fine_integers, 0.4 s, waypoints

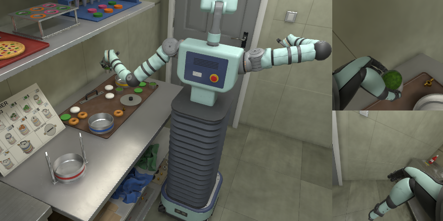R 457 -383 1169, 22 27 -94, 77 -63 0, 81, tips 13 -10 103, 18 89 104, 3 90 105. L 93 776 981, 41 0 -91, 0 -100 0, 32, tips 12 -8 104, 13 -67 105, 6 -38 53. Base. Camera -1372 -337 1884, 75 32 -57, 42 -91 4
45685,-38298,116892,-26709,-12624,-4710,8060,1261,-1034,10330,1783,8899,10428,339,8963,10528,9323,77637,98142,30704,-45,6638,3230,1249,-755,10440,1256,-6735,10540,563,-3756,5290,0,0,0

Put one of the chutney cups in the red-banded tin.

46066,-38162,116807,-26712,-12619,-4668,8060,1258,-1031,10331,1784,8896,10429,337,8960,10529,9627,77760,98022,30706,-43,6590,1733,1261,-1871,10371,1350,-5612,10430,561,-3758,5280,-2166,-734,572
